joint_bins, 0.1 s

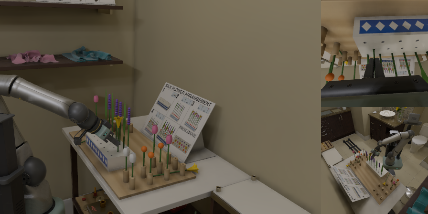R joints 81 -30 4 141 46 38 -64, 212 -289 115, 54 -47 -70, 66 75 0, 3. Torso joints 320. Camera -920 -733 670, 93 21 -31, 24 -97 4

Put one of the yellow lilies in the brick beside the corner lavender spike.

129 128 129 127 127 129 130 42 128
